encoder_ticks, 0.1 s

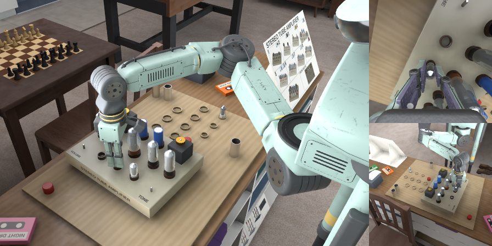R joints 43 106 -85 109 107 -89 40, 679 106 104, 0 1 -100, 44 -90 -1, 19. Torso joints 604. Base. Camera 170 595 785, 40 -67 -62, -84 -54 4
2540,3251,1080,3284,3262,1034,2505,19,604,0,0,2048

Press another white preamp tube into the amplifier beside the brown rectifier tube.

2538,3255,1080,3284,3262,1031,2507,9,604,0,0,2048
